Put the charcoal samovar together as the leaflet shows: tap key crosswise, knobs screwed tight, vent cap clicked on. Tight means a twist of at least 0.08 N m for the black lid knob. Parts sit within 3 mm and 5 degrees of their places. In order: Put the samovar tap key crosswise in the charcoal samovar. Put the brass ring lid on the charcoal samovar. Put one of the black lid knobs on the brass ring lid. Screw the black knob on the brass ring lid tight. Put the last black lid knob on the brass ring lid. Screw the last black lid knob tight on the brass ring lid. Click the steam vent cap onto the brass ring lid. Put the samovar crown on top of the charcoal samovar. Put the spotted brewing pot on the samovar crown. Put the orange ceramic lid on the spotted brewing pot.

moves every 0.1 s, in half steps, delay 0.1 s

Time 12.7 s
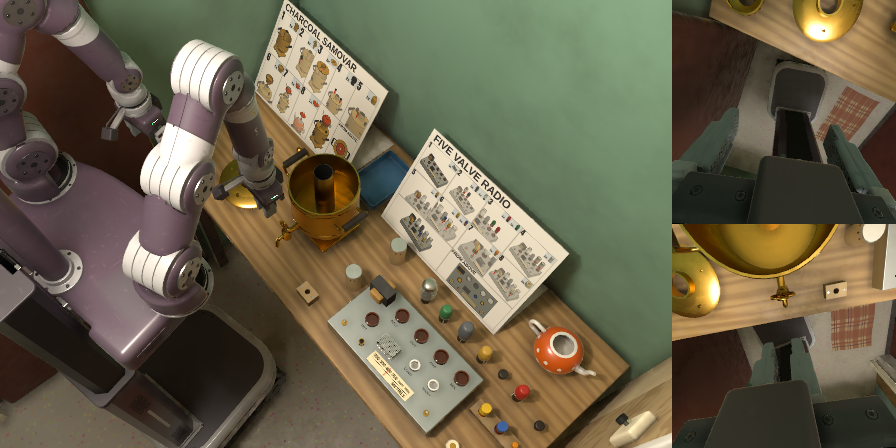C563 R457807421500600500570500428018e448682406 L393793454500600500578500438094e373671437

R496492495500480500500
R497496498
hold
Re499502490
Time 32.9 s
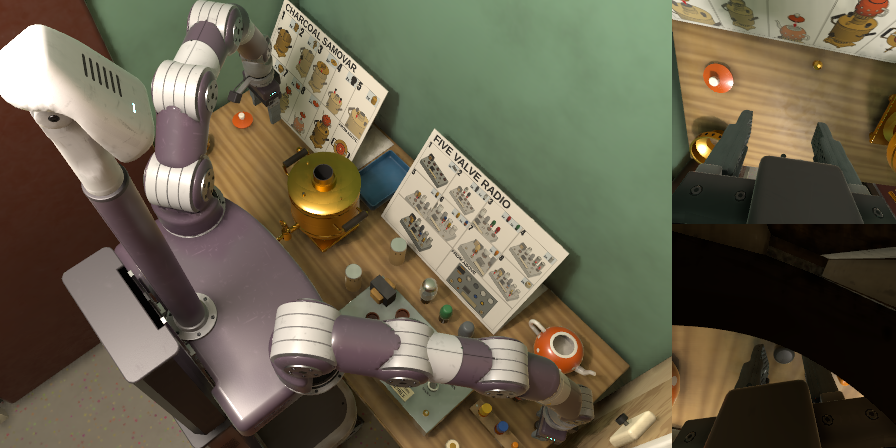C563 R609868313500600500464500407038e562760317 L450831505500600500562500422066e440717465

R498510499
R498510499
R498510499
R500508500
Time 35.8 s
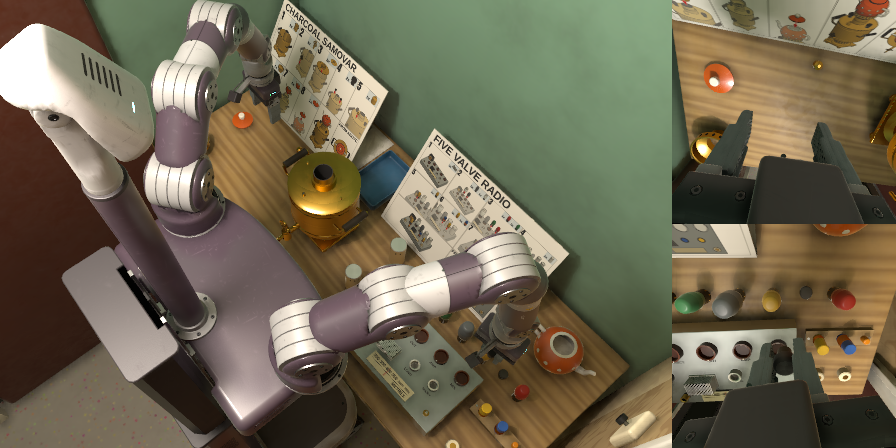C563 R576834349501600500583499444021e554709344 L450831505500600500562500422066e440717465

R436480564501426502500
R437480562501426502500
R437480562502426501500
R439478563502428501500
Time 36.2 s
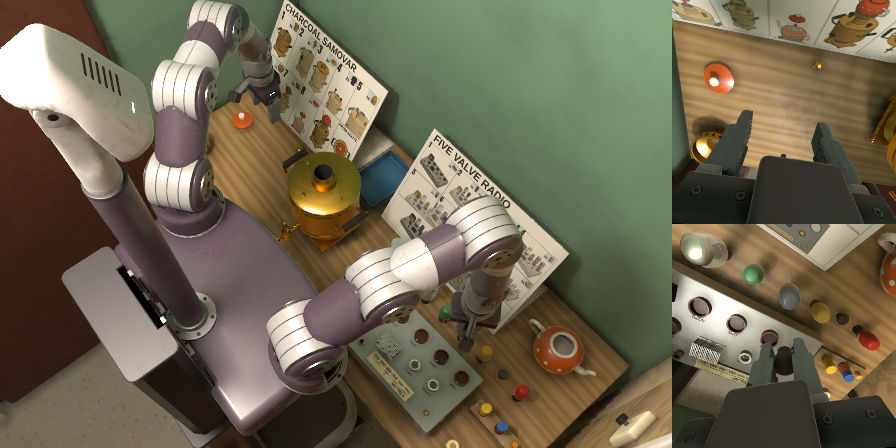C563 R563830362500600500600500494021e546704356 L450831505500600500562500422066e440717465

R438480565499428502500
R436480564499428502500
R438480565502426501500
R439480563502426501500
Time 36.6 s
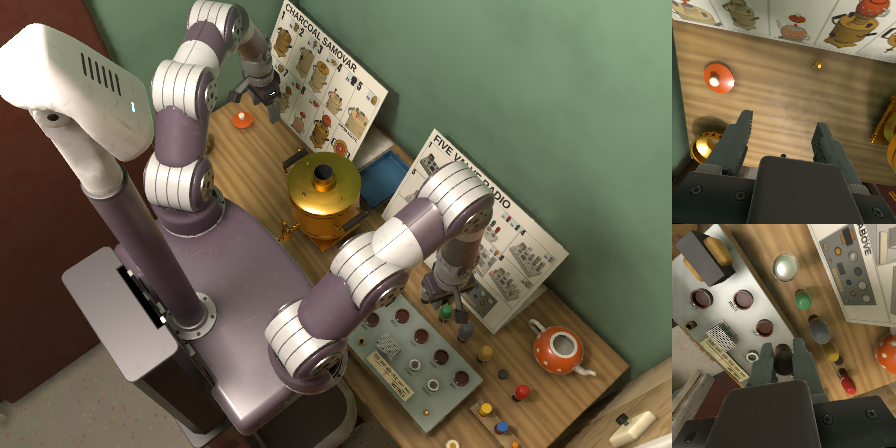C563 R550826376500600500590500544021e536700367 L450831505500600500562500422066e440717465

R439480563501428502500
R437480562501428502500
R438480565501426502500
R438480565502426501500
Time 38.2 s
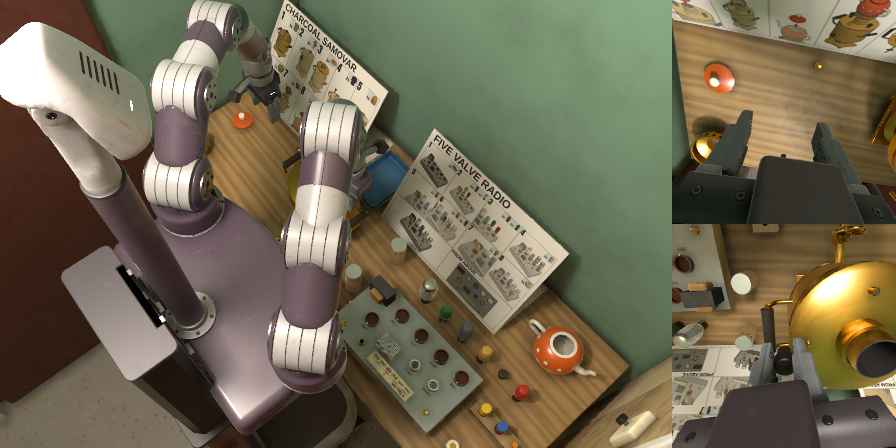C563 R499810429500600499420500560021e493696389 L450831505500600500562500422066e440716465

R483494514502480501500
hold
R499498498
hold
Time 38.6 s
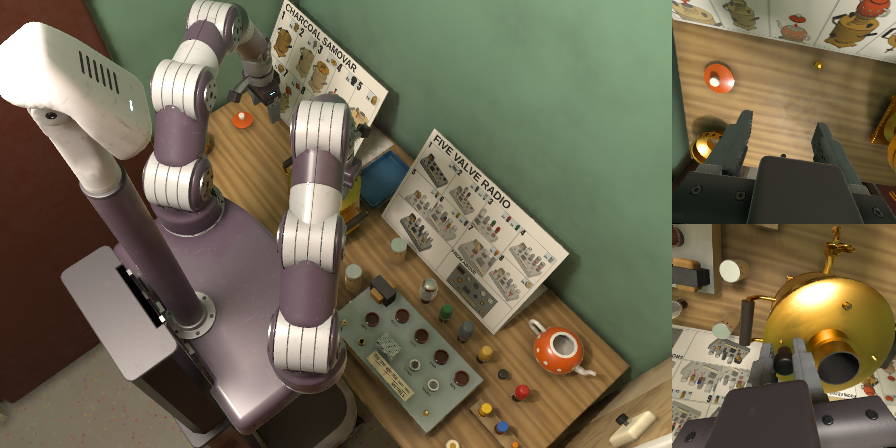C563 R496809432500600500413500549021e492697390 L450831505500600500562500422066e440716465

hold
hold
R501498496
R502498494
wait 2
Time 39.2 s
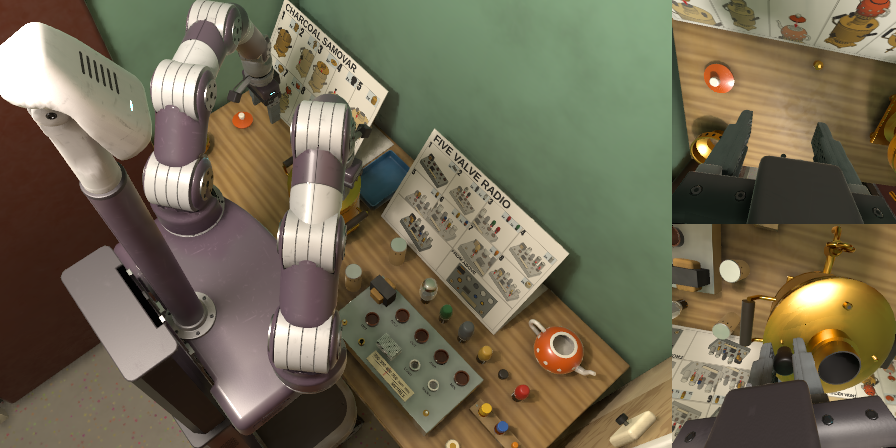C563 R496809432500600500413500549021e492696390 L450831505500600500562500422066e440716465

hold
R501502498
R501506498
R503508497
R505508497
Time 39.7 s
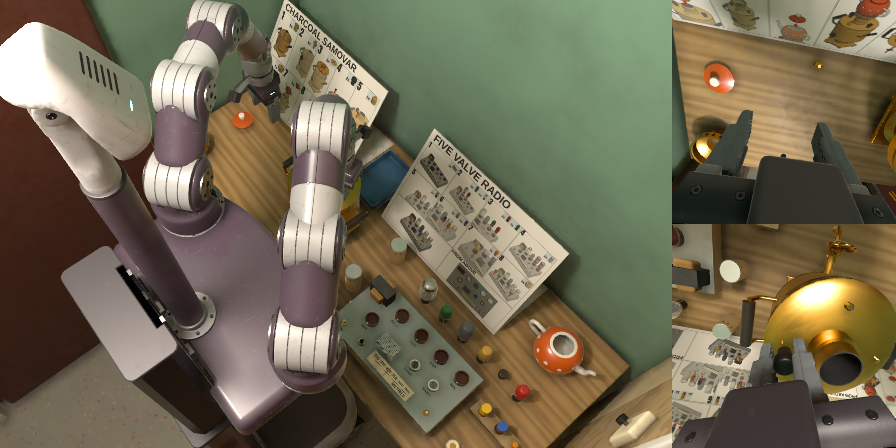C563 R496810432500600500413500549021e492697390 L450831505500600500562500422066e440716465

R504510499
R502510499
R502510499
R501508498
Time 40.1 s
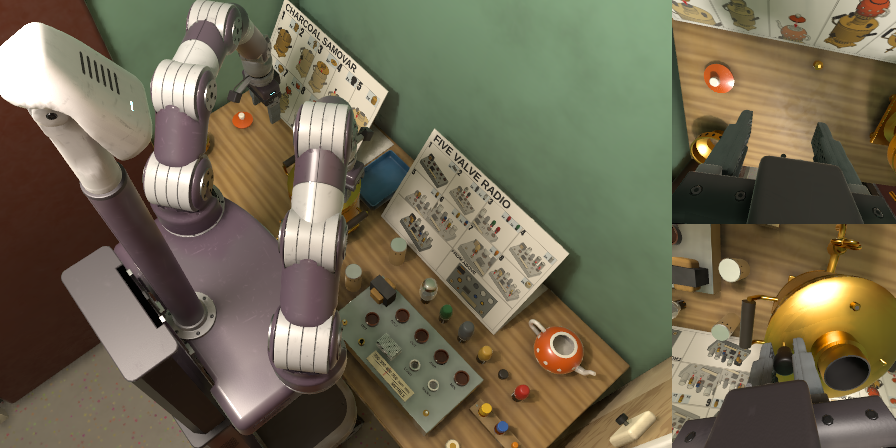C563 R497812432500600500413500549021e493699391 L450831505500600500562500422066e440716465

R501510498
R499510496
R499510496
R499510496
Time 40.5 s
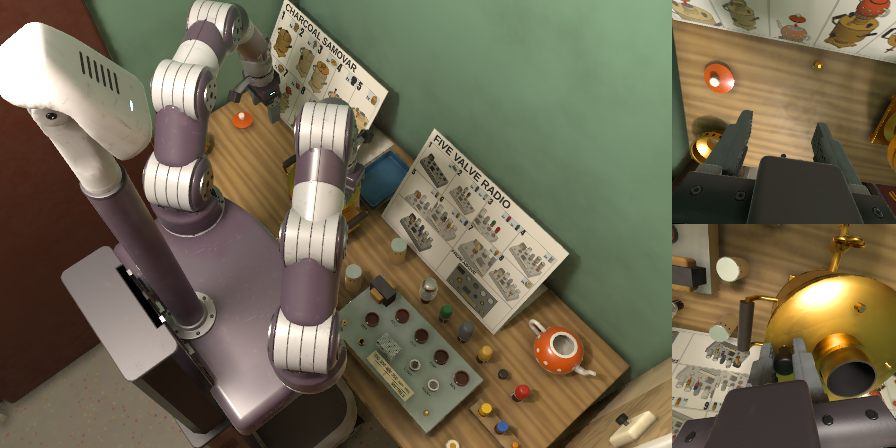C563 R497815432500600500413500549021e493701392 L450831505500600500562500422066e440716465

hold
hold
L501498498
R501502498
hold
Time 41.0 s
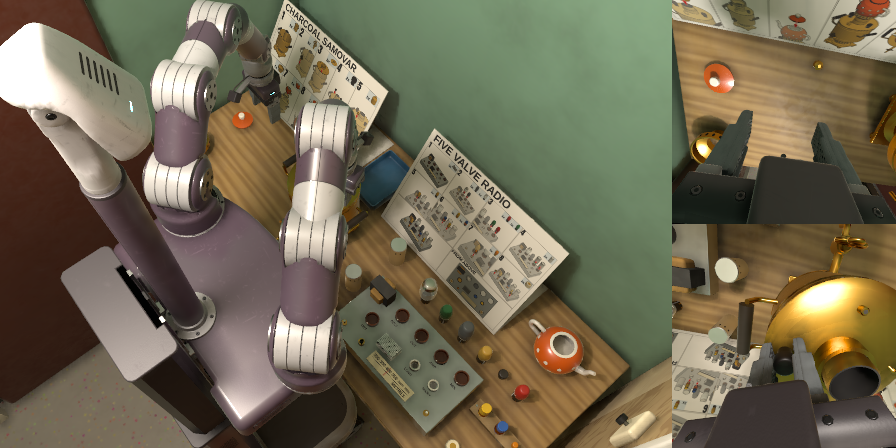C563 R497816432500600500413500549021e493701392 L450831505500600500562500422066e440717465

hold
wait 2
R501500498500506500500
R501502498500542500500
R501502498500586500500
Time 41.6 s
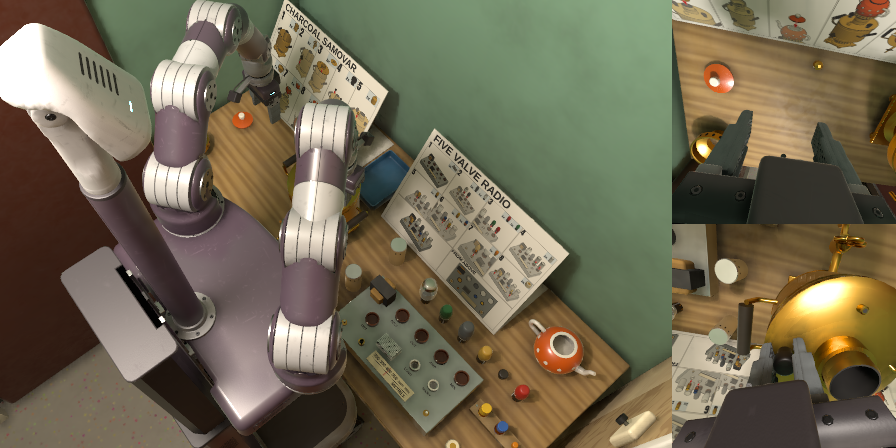C563 R497816432500600500419500559021e493701392 L450831505500600500562500422066e441717465

R501500498500610500500
R501500498501616498500
R501502498499616498500
R501502498498616499500
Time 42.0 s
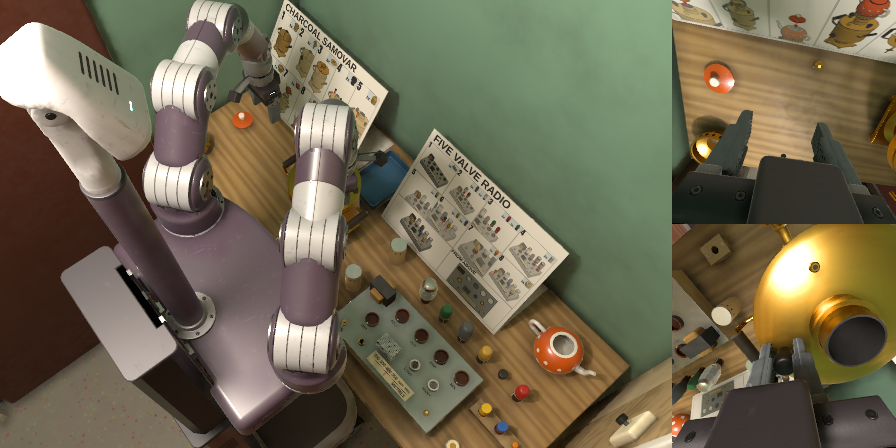C563 R497816432500600500487500599021e493701392 L450831505500600500562500422066e441717465

R501502496500616500500
R501502496500616500500
R499502496498616499500
R499502496498616499500
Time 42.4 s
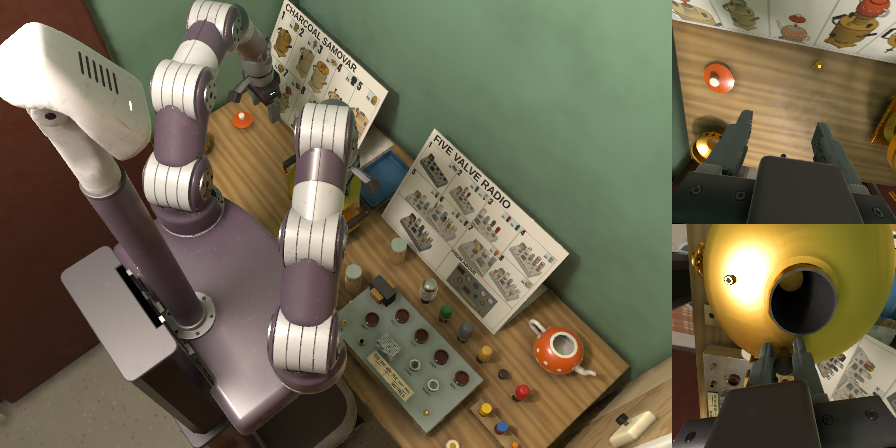C563 R497816433500600501565500576021e493702392 L450831505500600500562500422066e441717465

R500502494500616500500
R500502494500616500500
R500502494498616499500
R499502496498616499500
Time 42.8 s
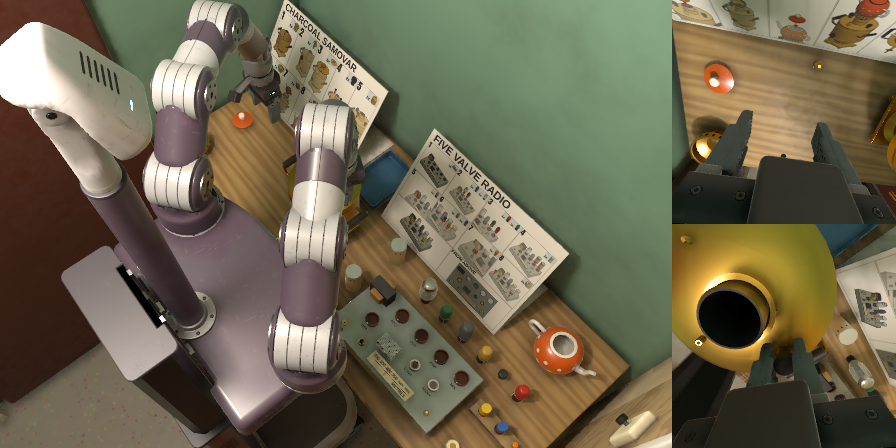C563 R498816433500600500600500502021e493702392 L450831505500600500562500422066e440716465

R499502496500616500500
R499502496501616498500
R499500496501616498500
R497502495500616500500
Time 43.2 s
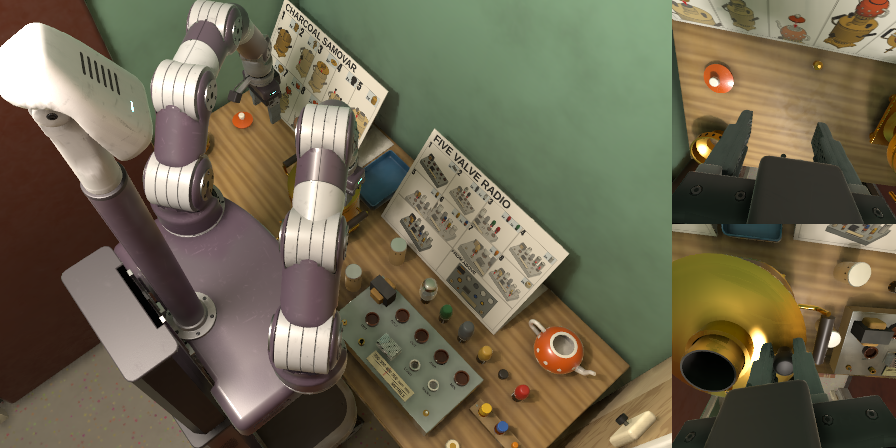C563 R498816432500600500568500427021e493702392 L450831505500600500562500422066e440717465

R499502498500614500500
R499502498500614500500
R499500498500616500500
R499500498498616499500
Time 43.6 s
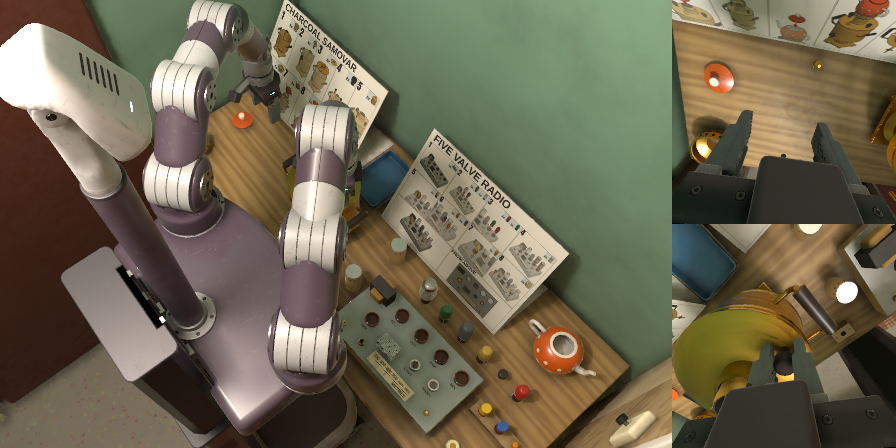C563 R498816432500600500492500400021e493702392 L450831505500600500562500422066e440717465

R499500498499616498500
R499502498499610498500
R499502498500574500500
hold
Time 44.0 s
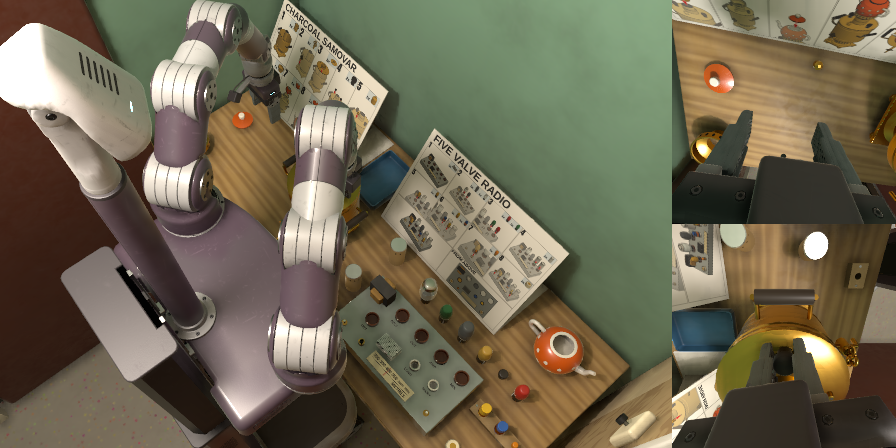C563 R498816432500600500428500431021e493702392 L450831505500600500562500422066e440717465

hold
R501502498500500500500
hold
hold
R501498498500500500514
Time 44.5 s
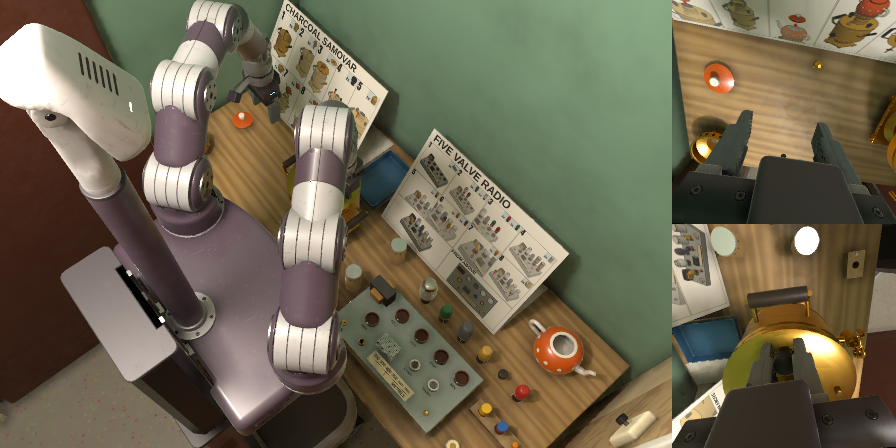C563 R498816432500600499426500433021e493702392 L450831505500600500562500422066e440717465

R501498498500500500511
hold
hold
R499498496500494500500
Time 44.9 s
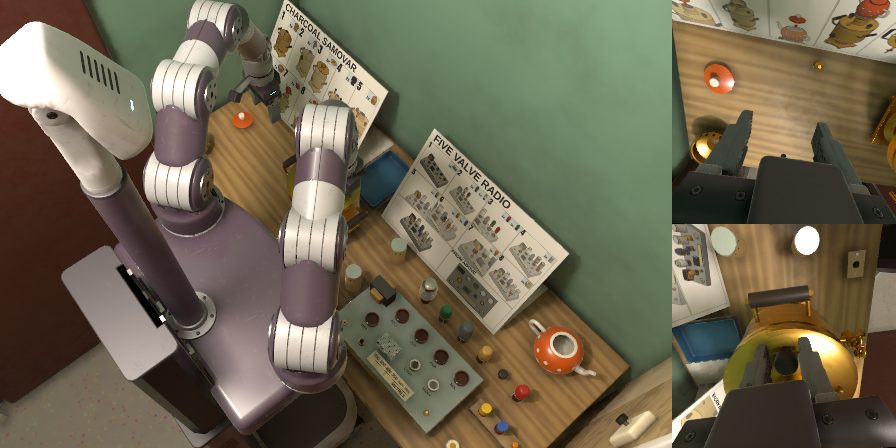C563 R498816432500600499426500433032e493702392 L450831505500600500562500422066e440716465

R499498496502456501500
R499498498502412501500
R499498498500390500500
R500498500500386500500
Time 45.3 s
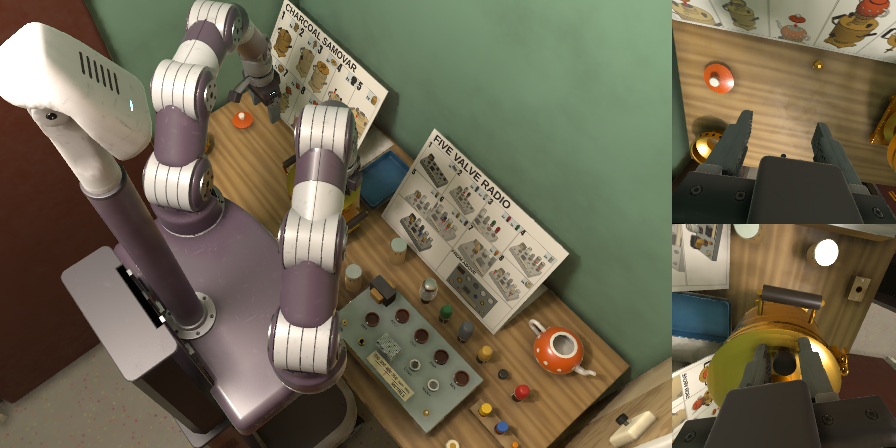C563 R498816432501600500468500405032e493702392 L450831505500600500562500422066e440716465

R501498498499384502500
R501496498499384502500
R499498498499384502500
R499498498500384500500
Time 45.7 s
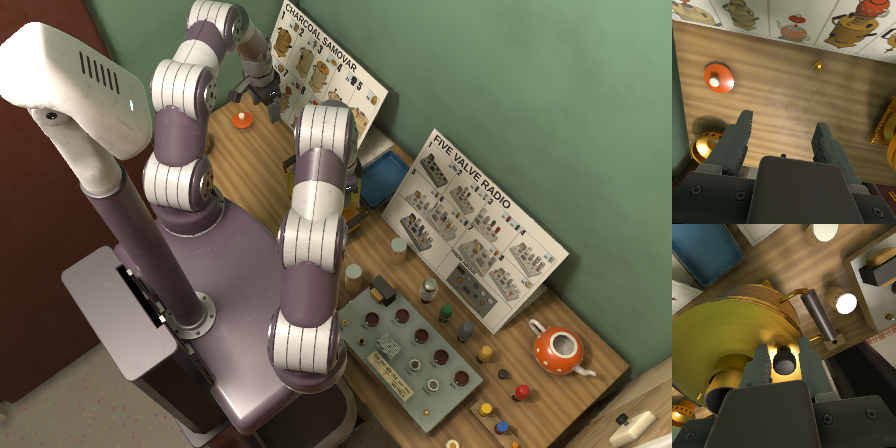C563 R498816432500600500549500413032e493702392 L450831505500600500562500422066e440716465

R499500496500386500500
R499498496499386502500
R501498496499384502500
R501498498501384502500
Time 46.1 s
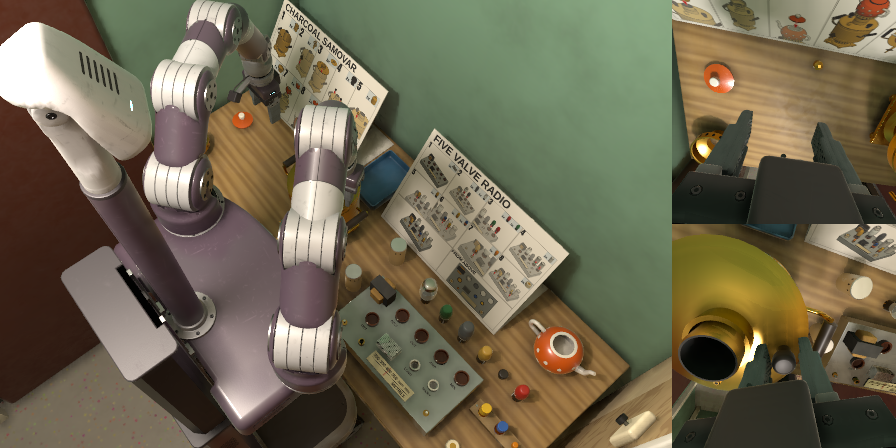C563 R498816432500600500598500478032e493702392 L450831505500600500562500422066e440716465

R499500498502384501500
R499498496500384500500
R499498496500386500500
R501498498500386500500
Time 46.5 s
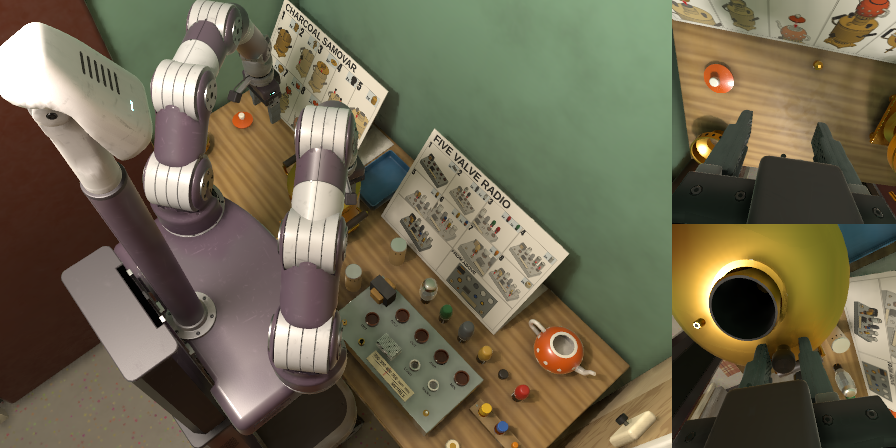C563 R497816432500600500581500558032e493702392 L450831505500600500562500422066e440716465

R501498498500384500500
R499498496499384502500
R499498496501384502500
R501498498502384501500
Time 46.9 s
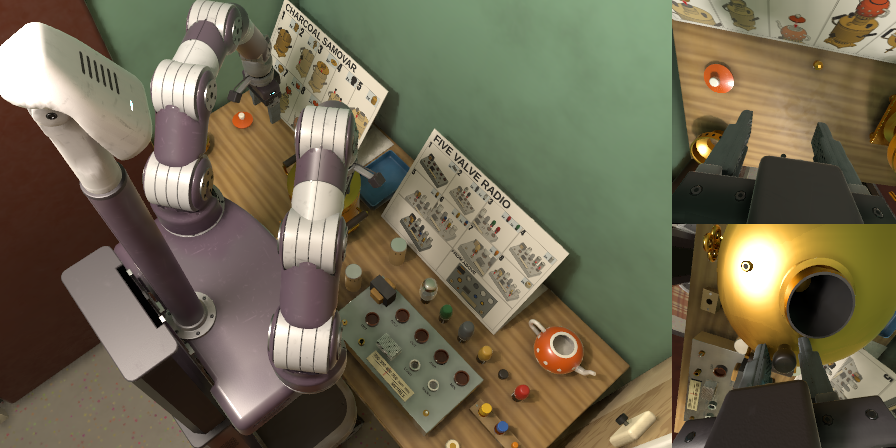C563 R497816432499600500511500599032e493702392 L450831505500600500562500422066e440716465

R501498498502384501500
R499498498500390500500
R499498498500428500500
R499498498500470500468
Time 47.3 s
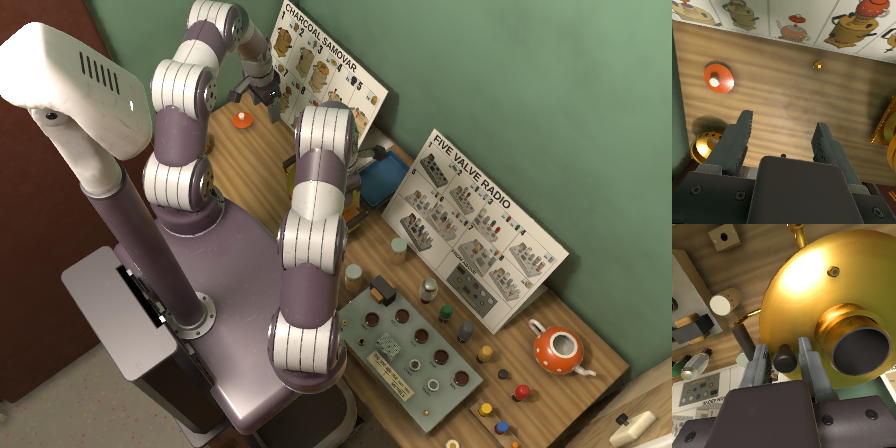C563 R497816432500600500442500582032e493702392 L450831505500600500562500422066e440716465

hold
hold
hold
R501498496502506501500
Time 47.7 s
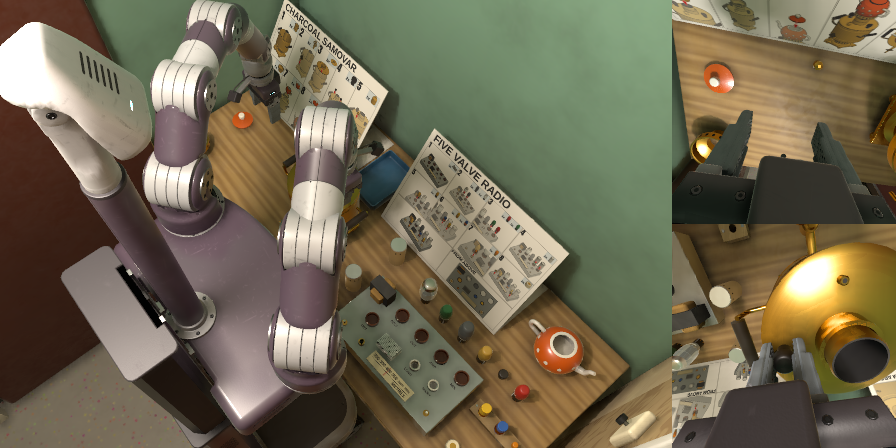C563 R497816432500600499440500580020e493702392 L450831505500600500562500422066e440716465

R501498496500542500500
R501498498500586500500
R499498498501610498500
R499498498501616498500
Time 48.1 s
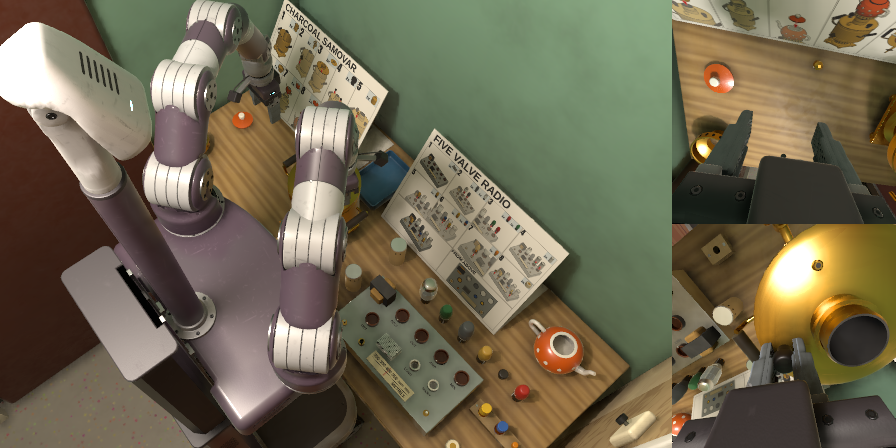C563 R498816432500600500488500599020e493702391 L450831505500600500562500422066e440716465

R499498498501616498500
R501500498500614500500
R501500498500614500500
R501500498501616498500
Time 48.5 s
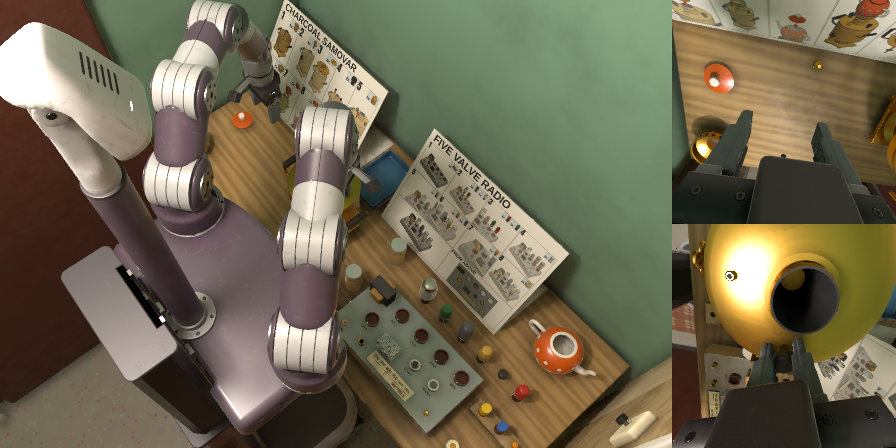C563 R497816432499600500565500576020e493702391 L450831505500600500562500422066e440716465

R501500498501616498500
R501500498501616498500
R501500498501616498500
R501500498501616498500
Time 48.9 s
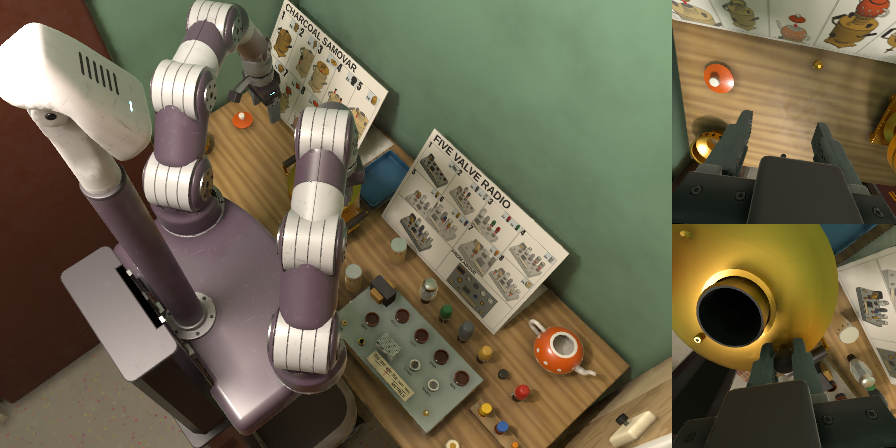C563 R497816432500600500600500502020e493702391 L450831505500600500562500422066e440717465

R501500498501614498500
R501500498501614498500
R501500498501616498500
R501500498499616498500
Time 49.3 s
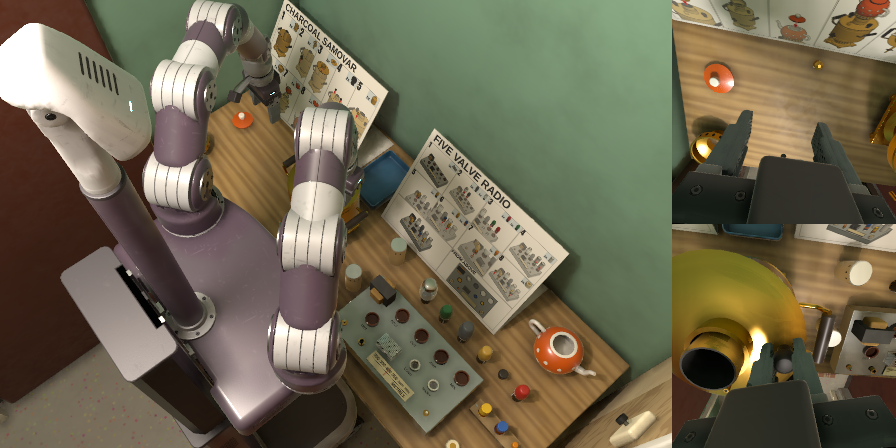C563 R497816432500600501568500427020e493702391 L450831505500600500562500422066e440717465

R501500498499614498500
R501500498501616498500
R501500496500616500500
R501500496500614500500
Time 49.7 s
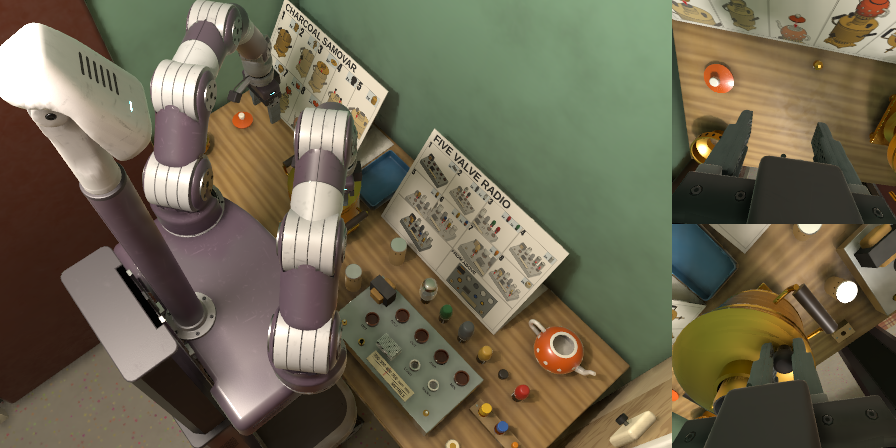C563 R498816432500600500491500400020e493703391 L450831505500600500562500422066e441717465

R501500496501614498500
R499500496501610498500
R499498496500574500500
R499498496500530500500
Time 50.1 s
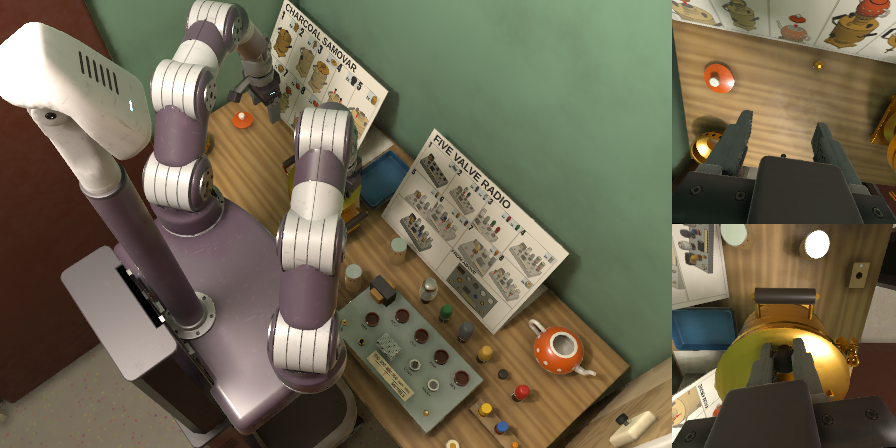C563 R498816432500600500428500431020e493703391 L450831505500600500562500422066e441717465

R501498498500506500500
hold
hold
R499498498500508500500
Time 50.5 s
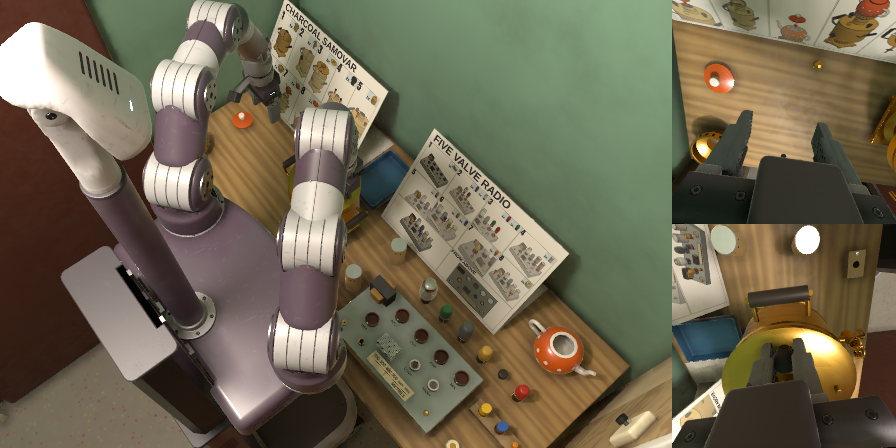C563 R498816432500600500426500433020e493703391 L450831505500600500562500422066e440716465

R499498498500518500500
R499498498500514500500
R501498496500506500500
hold
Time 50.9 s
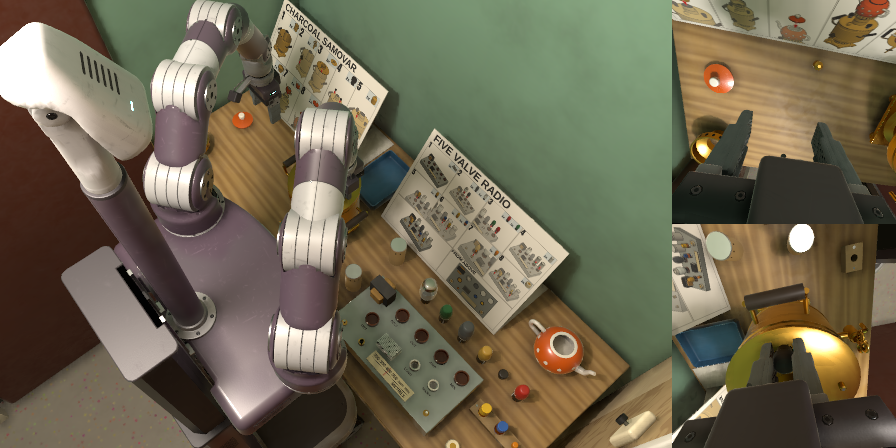C563 R498816432500600500421500439020e493703391 L450831505500600500562500422066e440716465

hold
R499498498500508500500
R499498498500514500500
R499498498500510500500
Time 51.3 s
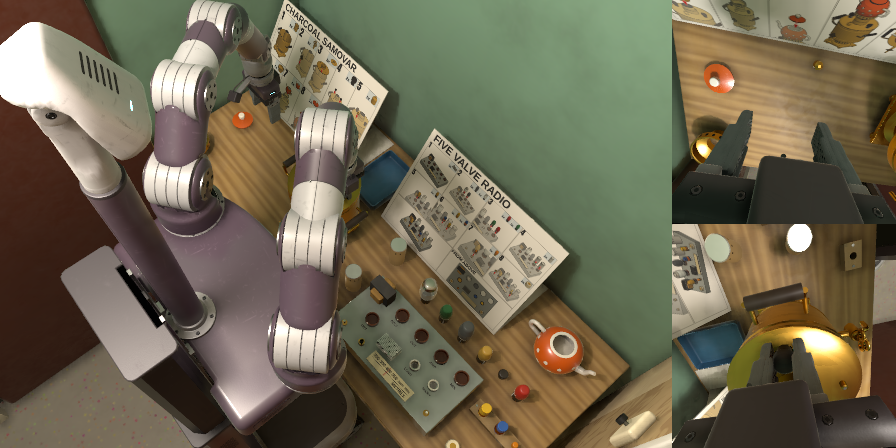C563 R498816432500600500418500443020e493703391 L450831505500600500562500422066e440716465

R501498496500504500500
hold
hold
R499498498500508500500
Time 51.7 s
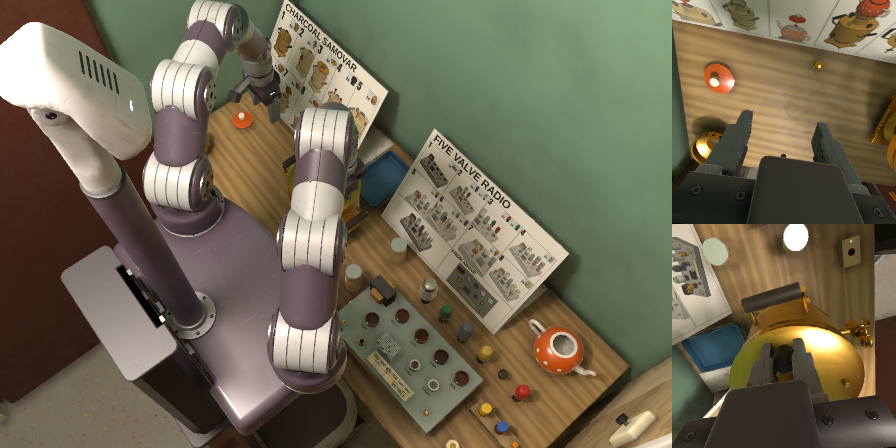C563 R498816432500600500417500445020e493703391 L450831505500600500562500422066e440716465

R499498498500514500500
R499498498500512500500
hold
hold
